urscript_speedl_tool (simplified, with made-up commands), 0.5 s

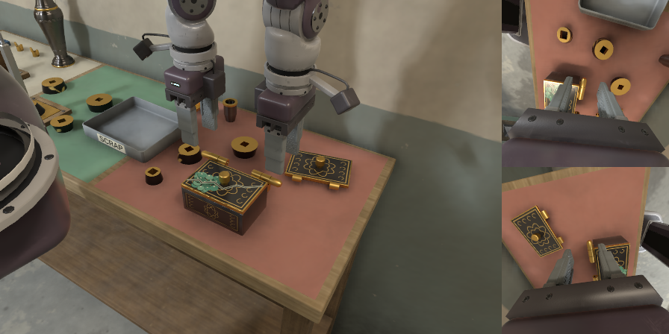R 58 363 473, 1 100 1, -50 1 -87, 46. L -80 367 548, 0 100 0, 51 0 86, 46. Base. Camera 1272, 1 63 77, 100 -2 0

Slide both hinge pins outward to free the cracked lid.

right: speedl(in_tool([0.008, 0.016, 0.082, -0.01, 0.01, 0.04]), a=5)
right: rq_move(178)
left: speedl(in_tool([-0.005, -0.003, 0.078, 0.00, 0.00, 0.01]), a=5)
left: rq_move(170)
set_base([0.000, 0.000, 0.000])
